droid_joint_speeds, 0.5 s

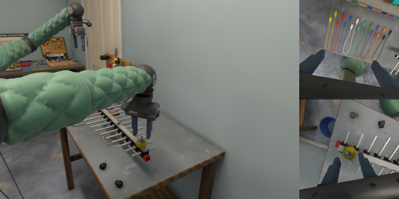R joints 109 42 -108 104 -78 81 1, 774 -173 173, 0 0 -100, -84 54 0, 42. L joints 129 88 -97 123 109 -116 66, 491 536 367, 0 0 -100, 47 -88 0, 110. Torso joints 551. Camera 674 -834 577, 17 91 -38, 98 -17 3

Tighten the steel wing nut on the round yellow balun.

[-0.01, 0.00, 0.00, 0.00, -0.01, -0.01, 0.00, 0.62, 0.00, 0.00, 0.00, 0.00, 0.00, 0.00, 0.00, 0.00, 0.000]
